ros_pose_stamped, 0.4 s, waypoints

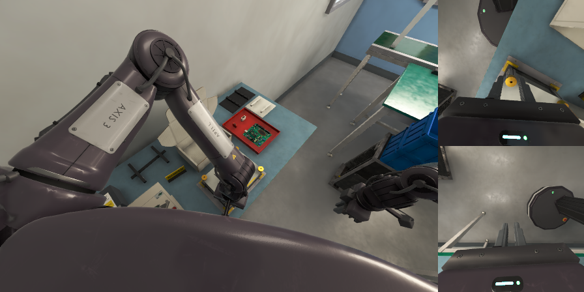R 308 -401 132, 0 1 -100, -87 49 1, 12. L 271 -6 81, 0 0 -100, 21 98 0, 34. Base. Head 10 58. Camera 122 8 740, 52 9 -85, 17 -99 0
right_pose: {position: {x: 0.3079, y: -0.4013, z: 0.1316}, orientation: {x: -0.504, y: 0.864, z: 0.004, w: 0.001}}
right_gripper: {position: 0.0125}
left_pose: {position: {x: 0.2711, y: -0.0056, z: 0.0814}, orientation: {x: -0.105, y: -0.995, z: 0.000, w: 0.000}}
left_gripper: {position: 0.0335}
base: {forward: 0.0000, left: 0.0000, turn_left: 0.000}
head: {pan: 0.173, tilt: 1.011}

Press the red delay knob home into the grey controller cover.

right_pose: {position: {x: 0.3081, y: -0.4011, z: 0.1316}, orientation: {x: -0.504, y: 0.864, z: 0.004, w: 0.001}}
left_pose: {position: {x: 0.2742, y: -0.0020, z: 0.1159}, orientation: {x: -0.090, y: -0.996, z: 0.000, w: 0.001}}
base: {forward: 0.0001, left: -0.0001, turn_left: 0.000}
head: {pan: 0.172, tilt: 1.011}
